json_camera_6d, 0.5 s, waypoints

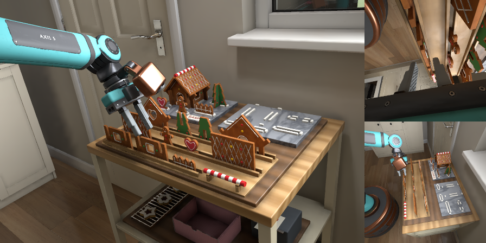R -107 18 876, 49 87 6, 64 -40 66, 32. Camera 482, -13 -90 -42
{"arm": {"position": [-0.107, 0.018, 0.876], "rotation": [-0.594, 0.286, 0.752, 0.639, -0.401, 0.657], "gripper": 0.032}}

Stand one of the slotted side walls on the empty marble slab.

{"arm": {"position": [-0.103, 0.049, 0.892], "rotation": [-0.599, 0.290, 0.747, 0.632, -0.401, 0.663], "gripper": 0.032}}
